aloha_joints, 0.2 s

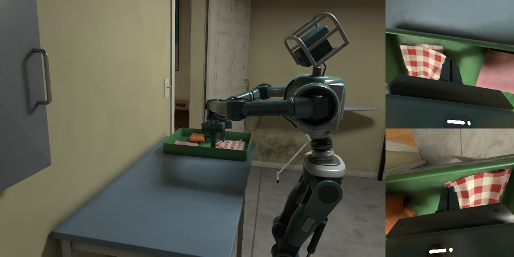R joints 79 49 -94 92 -96 80 -53, 480 -265 20, -5 0 -100, -99 -10 5, 2. L joints 84 5 -95 70 -90 85 -32, 491 -20 57, -6 1 -100, 99 -11 -7, 3. Torso joints 458. Base. Camera 222 1588 561, 22 -94 -25, -97 -24 2
[1.473, 0.095, -1.650, 1.215, -1.576, 1.490, -0.556, 0.02, 1.380, 0.862, -1.635, 1.600, -1.673, 1.401, -0.918, 0.02, 0.458, 0.000, 0.000, 0.000]

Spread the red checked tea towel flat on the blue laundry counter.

[1.474, 0.096, -1.650, 1.218, -1.576, 1.491, -0.555, 0.05, 1.409, 0.875, -1.619, 1.617, -1.648, 1.442, -0.916, 0.01, 0.458, 0.000, 0.000, 0.000]
